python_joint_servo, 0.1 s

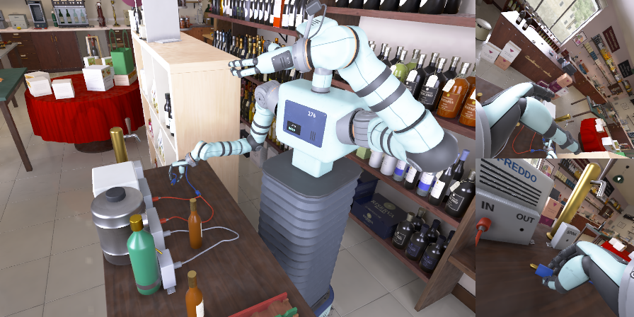R joints -10 20 10 110 13 -68 79, 393 -450 50, 37 4 -93, 55 -81 19, 11, tips 13 24 104, 17 49 105, 3 46 105. L joints 88 71 -34 98 137 -66 122, 427 93 697, -17 -99 -4, -90 14 42, 81, tips 13 10 103, 18 -89 104, 3 -89 105. Torso joints 373. Base. Camera 880 604 822, -55 -67 -50, -78 63 2
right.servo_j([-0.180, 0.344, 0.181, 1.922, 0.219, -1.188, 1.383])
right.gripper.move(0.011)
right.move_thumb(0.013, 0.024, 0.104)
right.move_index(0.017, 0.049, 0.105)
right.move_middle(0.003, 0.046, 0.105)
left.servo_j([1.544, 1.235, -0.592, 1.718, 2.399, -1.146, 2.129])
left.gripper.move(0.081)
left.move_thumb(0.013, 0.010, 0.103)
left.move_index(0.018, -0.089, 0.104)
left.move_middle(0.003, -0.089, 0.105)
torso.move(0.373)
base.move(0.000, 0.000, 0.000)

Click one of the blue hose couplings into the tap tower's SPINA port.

right.servo_j([-0.106, 0.274, 0.240, 1.870, 0.103, -1.253, 1.470])
right.gripper.move(0.000)
right.move_thumb(0.014, 0.038, 0.100)
right.move_index(0.017, 0.040, 0.102)
right.move_middle(0.004, 0.042, 0.103)
